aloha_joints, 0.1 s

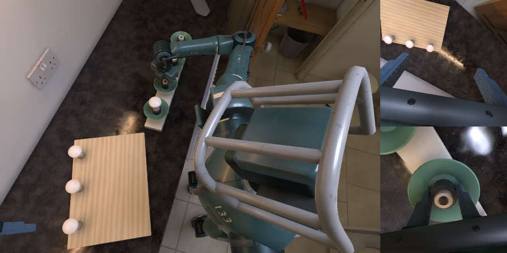R joints 110 121 -117 121 -105 88 135, 214 -515 82, -1 -2 -100, -74 67 -1, 40. L joints 152 5 -135 51 -24 110 -148, 447 102 546, 0 0 -100, 0 100 0, 110. Torso joints 492. Base. Camera 227 49 903, -11 -38 -92, -99 12 7
[2.654, 0.083, -2.352, 0.885, -0.421, 1.918, -2.586, 1.00, 1.914, 2.117, -2.034, 2.112, -1.831, 1.534, 2.351, 0.36, 0.492, 0.000, 0.000, 0.000]

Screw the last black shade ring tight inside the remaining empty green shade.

[2.655, 0.084, -2.352, 0.888, -0.421, 1.917, -2.585, 1.00, 1.913, 2.126, -2.032, 2.123, -1.839, 1.529, 2.353, 0.45, 0.492, 0.000, 0.000, 0.000]
